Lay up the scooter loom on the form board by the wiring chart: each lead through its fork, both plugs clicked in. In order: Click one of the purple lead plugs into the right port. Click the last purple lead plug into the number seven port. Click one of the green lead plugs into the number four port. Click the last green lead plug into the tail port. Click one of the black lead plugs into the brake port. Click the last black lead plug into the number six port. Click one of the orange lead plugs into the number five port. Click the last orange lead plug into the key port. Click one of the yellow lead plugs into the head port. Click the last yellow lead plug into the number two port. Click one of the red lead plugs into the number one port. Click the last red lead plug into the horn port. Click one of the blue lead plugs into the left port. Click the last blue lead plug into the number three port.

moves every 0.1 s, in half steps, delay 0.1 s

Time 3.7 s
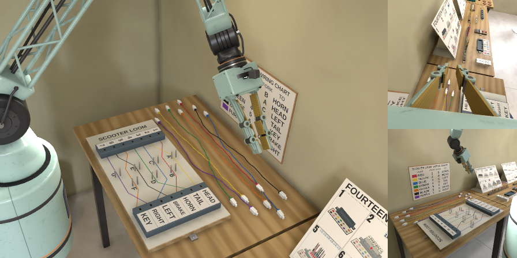C536 R556685486537576446417500444026e474518507

R500536498e498538500
R500544500e502542502
R500552500e507548505
R500546500e505544503
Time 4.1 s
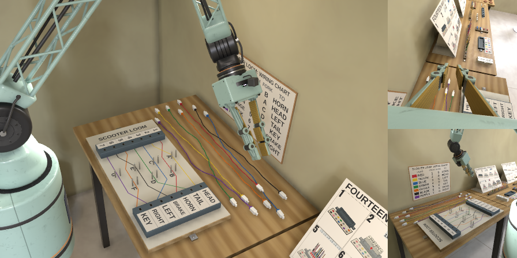C536 R556693486537576446417500444026e475525507

R500540500e500540502
R500540500e500540500
R500540500e498540500
R500542500e500542500
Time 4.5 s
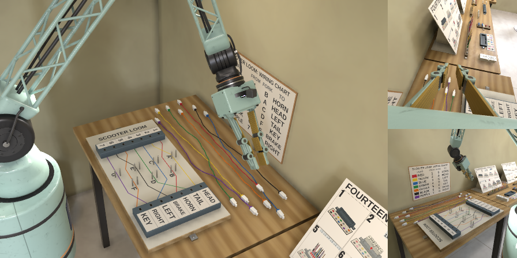C536 R556702486537575446417500444026e475534507

R498540500e498540500
R500542500e500542500
R500540500e498540500
R500542500e500542500
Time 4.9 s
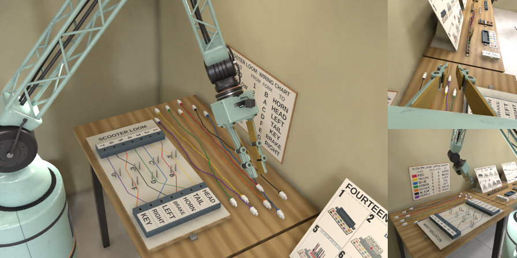C536 R556711486537575446417500444026e475543507

R500540500e498540500
R500540500e500540500
R500542500e500540500
R500542500e500542500
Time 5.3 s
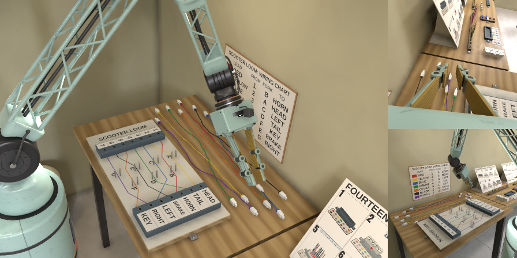C536 R556719486537575446417500444026e475551507

R500542500e500542500
R500538500e498540498
R500542500e500542500
R500542500e500542500
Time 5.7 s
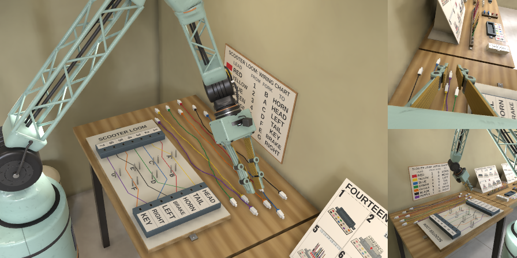C536 R556728486537575446417500444026e475560507

R500540500e498540498
R500530500e491536496
R500520500e491524496
hold
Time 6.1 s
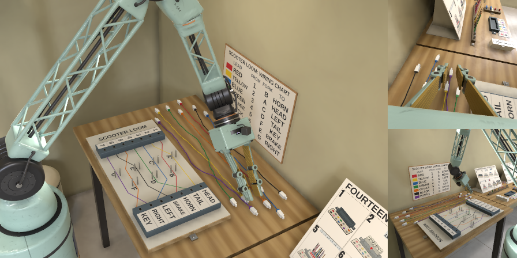C536 R556736486537575446417500444026e475569507

hold
R500502500
hold
hold
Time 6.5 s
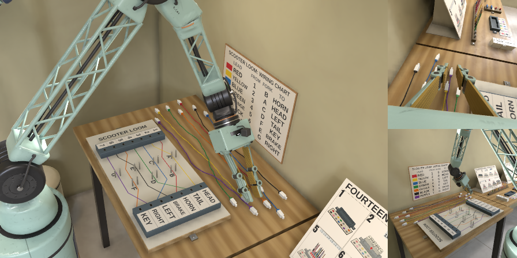C536 R556737486537576446417500444026e474570507

R500506500498500498500
R502512500495502495500
R502522500490502494500
R502528500486502493500
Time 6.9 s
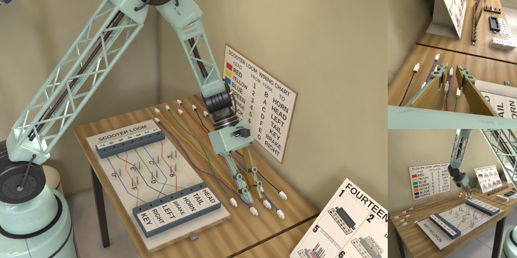C536 R556738486537574444417500444026e475571508

R500526502488502492500
R500522502490502492500
R500522498
R500528500
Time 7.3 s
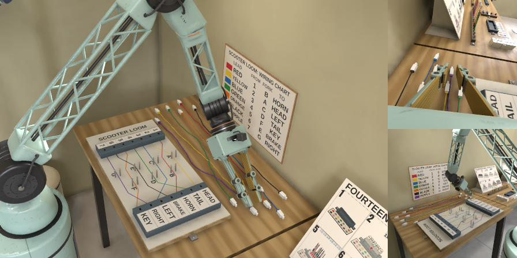C536 R557743486540568438416500446026e480578515

R500524500
R500516502
R500510500
hold
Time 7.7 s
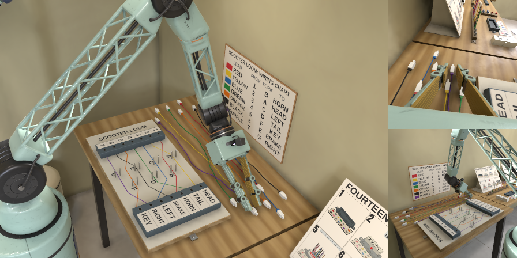C536 R557748486541567437416500446026e484582517

hold
R500500500500500500474
R500500500
hold
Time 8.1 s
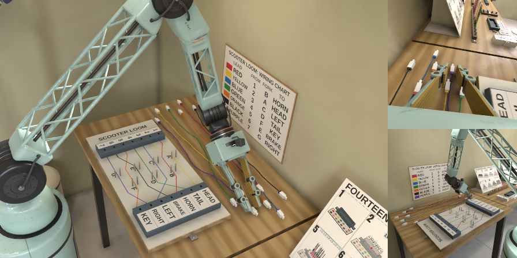C536 R557748486541567438416500446026e484582517

hold
hold
hold
R500498500
R498490502505500503500
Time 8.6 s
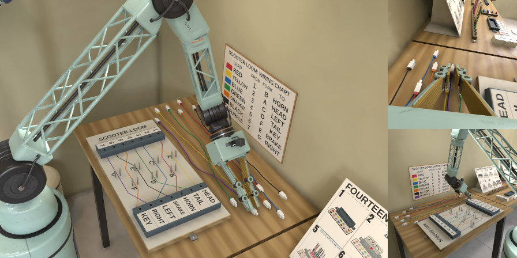C536 R557748486541567438416500446012e484582517

R495478505510500506500
R488458511517500511500
R483442518523500513500
R473430524531502518500
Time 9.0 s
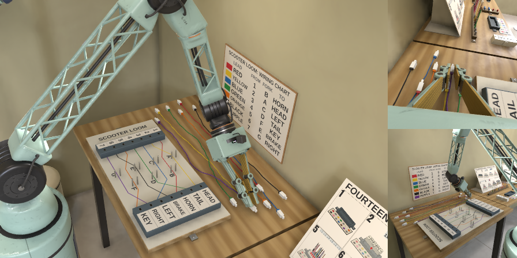C536 R556744488538571441416500446012e479576513

R464428531535502521500
R454430535535502521500
R452436533535502521500
R446444526536502523500
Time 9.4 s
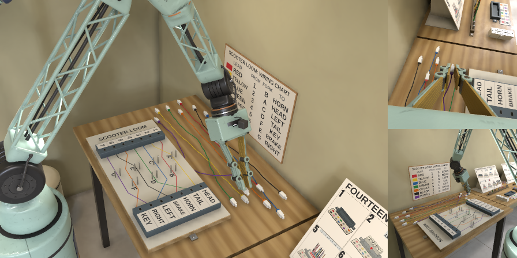C536 R548729493529586458416502446012e463560499

R444452516536500525500
R440462505538500524500
R436472496536502523500
R431480483536502523500
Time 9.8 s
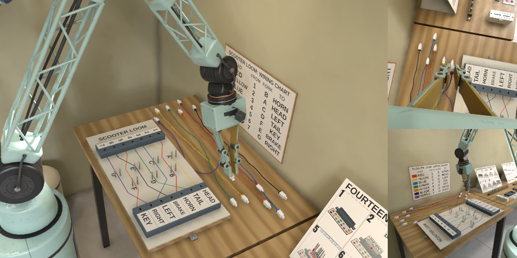C536 R536719497516597480415503447012e449549486

R429490475536502523500
R424498463536502525500
R423504458536500525500
R420508452534500525500
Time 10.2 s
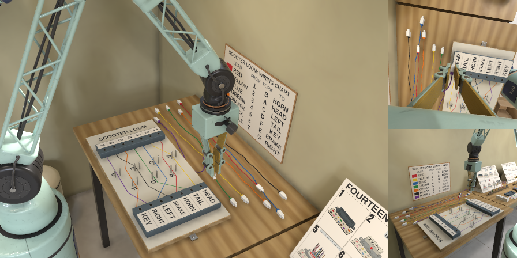C536 R521716492502600504414504449012e442544473

R420508452534500525500
R420508454532500524500
R418508455532500524500
R420508454532500524500
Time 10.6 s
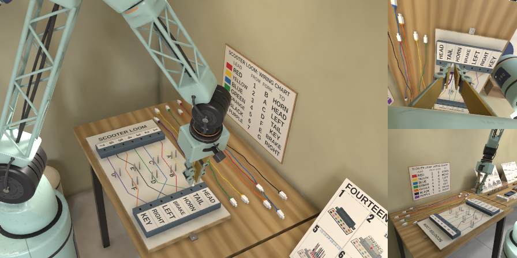C536 R504718483488595528414504450012e443544459

R423510456530500526500
R434510461528498525500
R446508471525498521500
R463508480520498518500
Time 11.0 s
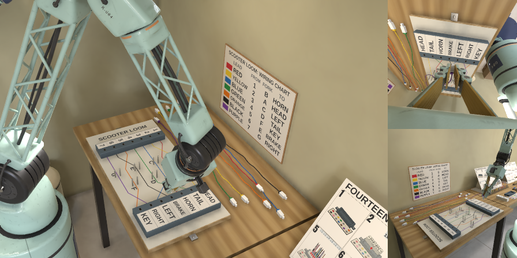C536 R489720474475584549413503451012e450548445

R472512486516498515500
R471528488
R464544487503498503500
R467552497
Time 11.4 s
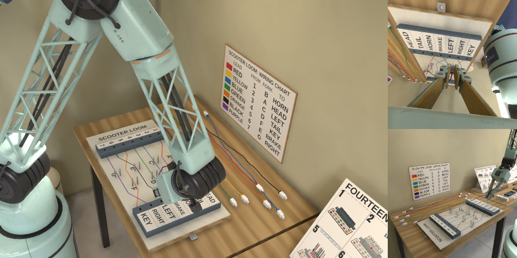C536 R482723470467574558413500451012e459554436

R475548508
R483534514
R489516515
R494504510
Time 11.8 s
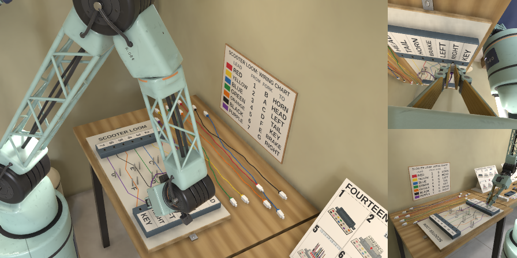C536 R476732471467574559413500451012e466559433

hold
hold
hold
hold
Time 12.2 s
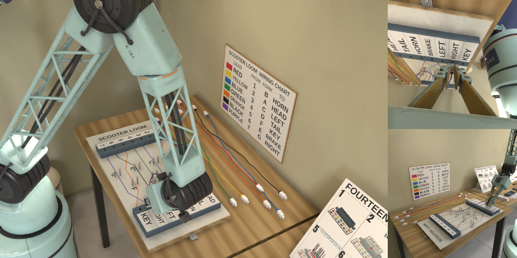C536 R475733472467575558413500450012e466558434

R500502500503500503500
R502504500507500505500
R503506497510500506500
R502506498508500507500
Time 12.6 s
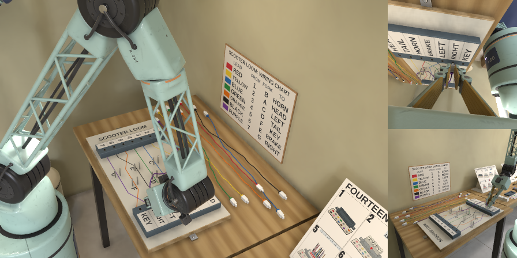C536 R476733472466572560413500450012e468560433

R502506498505500503500
R500506498
R500506498
R500508500
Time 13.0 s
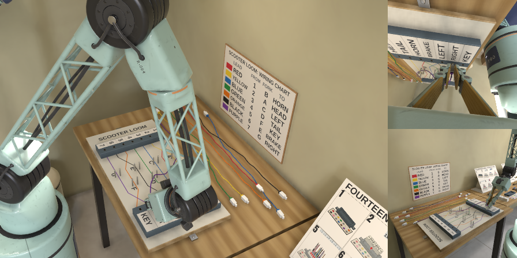C536 R476735471464569562413500450012e472563430

R500506502
R499504504
hold
R499504504
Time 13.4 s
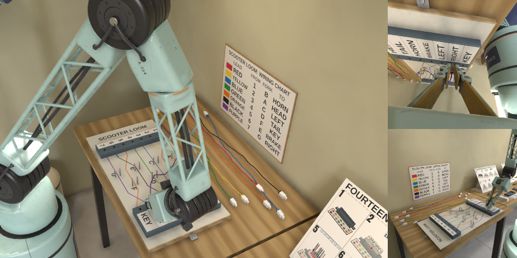C536 R476735472464569562413500450012e473564430

R498506502
R500510500
R502514500
R502520500
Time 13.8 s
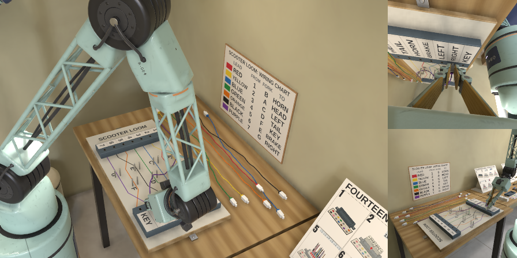C536 R476735472464569563413500450012e473564430

R500524502
R500524502
hold
hold
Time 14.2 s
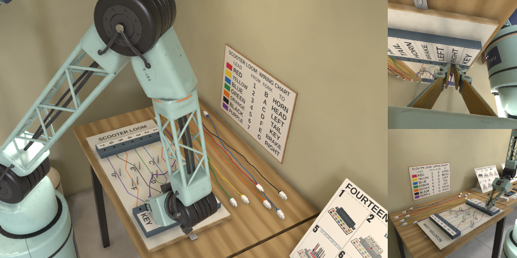C536 R476737472463568564413500450012e476566428

hold
R500508500
R500502500
R500500500
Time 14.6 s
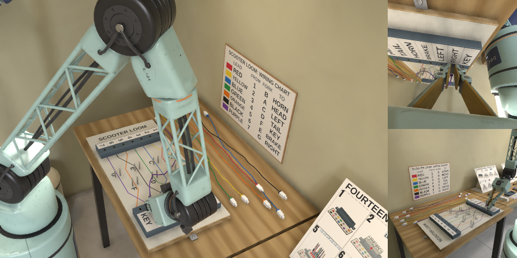C536 R476737472464568563413500450012e476566428

R502498500
R502498500
R500498500500500500500
hold
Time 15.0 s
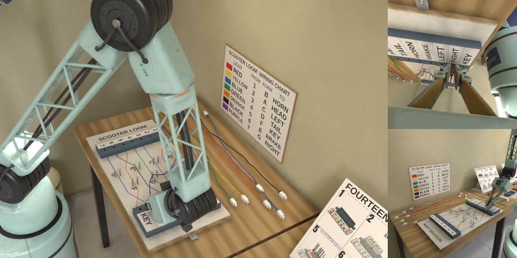C536 R476737472464570562413500450012e474565430

hold
R502494500
R500486500
R500482500
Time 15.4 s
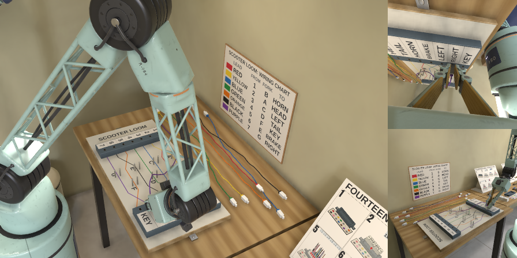C536 R476736472464570562413500451012e473564430

R500484500
R500490500
hold
hold
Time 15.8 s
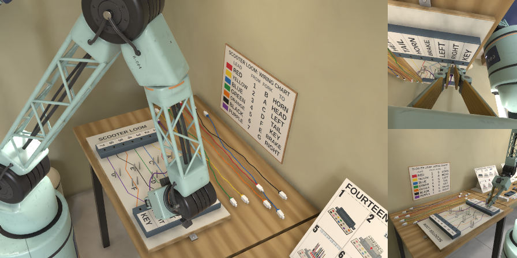C536 R476733472465570562413500451012e470562431

R500504500505500503500
R500506500507500505500
R502510498510500506500
R502510498509500504500
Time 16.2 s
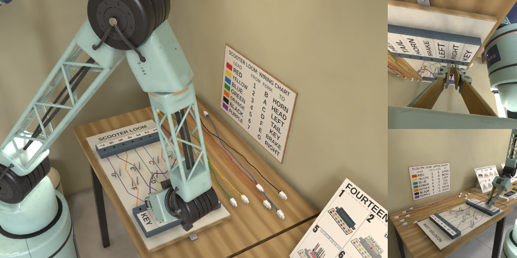C536 R476734472463567564413500450012e473564429

R502512500507500503500
R500512500
R500512500
R500510500
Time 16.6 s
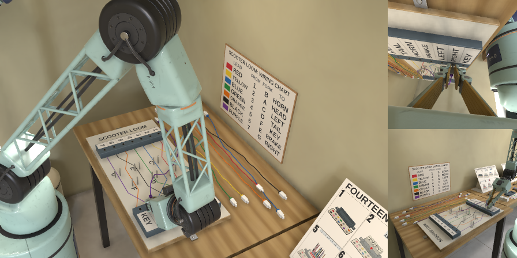C536 R476736472462564567413500450012e478569426

hold
hold
hold
R500502500
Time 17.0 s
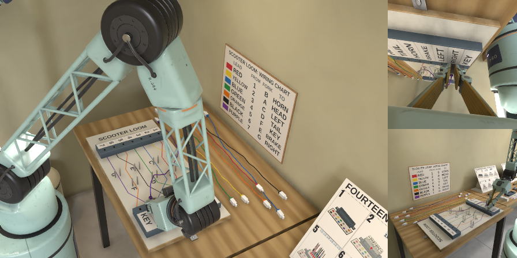C536 R476737472462564567413500450012e479569425

R500506500
hold
hold
R500510500
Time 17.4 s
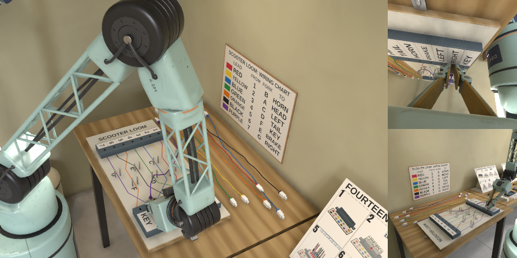C536 R476738472462563567413500450012e479570425

R500516500
R500522500
R500524502
R498526502
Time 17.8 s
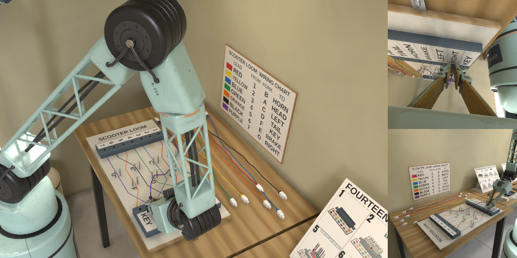C536 R476738471461562568413500450012e481571424

R498522502
hold
hold
R498512502
R498502502493500497512
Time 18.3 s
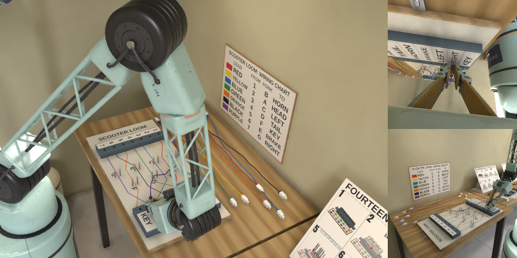C536 R476738471461562568413500450012e481572424

hold
hold
R500502500
R500502500498500498500
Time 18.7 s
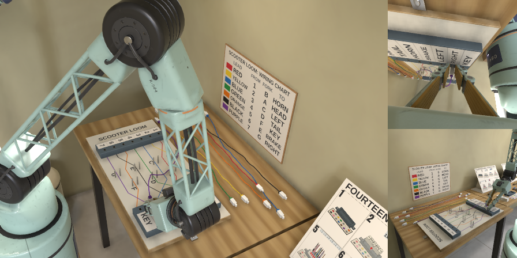C536 R476738472462564567413500451023e480570425

R500500500495500497500
R500496502493500495500
R500494502488500492500
R498492502484500491500
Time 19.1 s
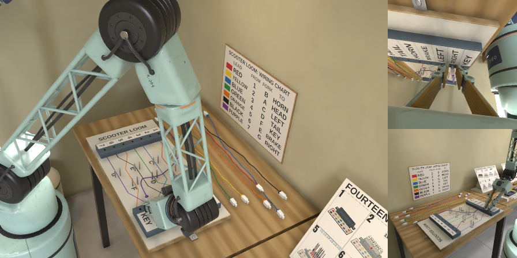C536 R476738472463566565413500451024e477568427

R498492502486500493500
R500494500491500496500
hold
hold
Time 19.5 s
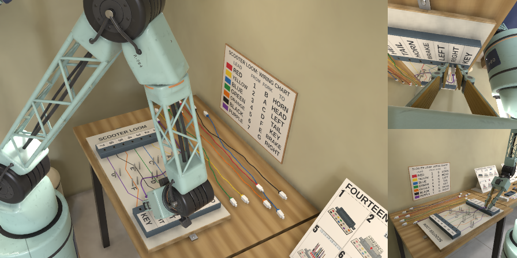C536 R476736472467574559413500451024e470561433

hold
R498500500500500500476
hold
hold
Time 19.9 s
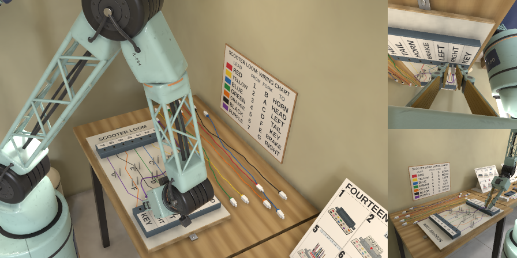C536 R476736472467574558413500451024e470561433

hold
hold
hold
hold
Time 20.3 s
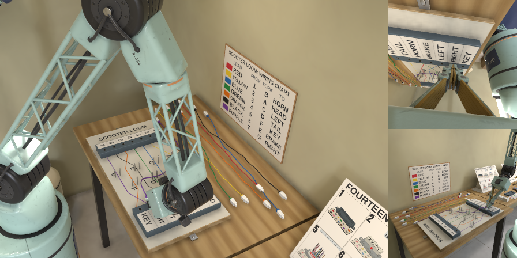C536 R475736472467574558413500451000e470561433

hold
R500506500
R500512500
R500514502
R500512500
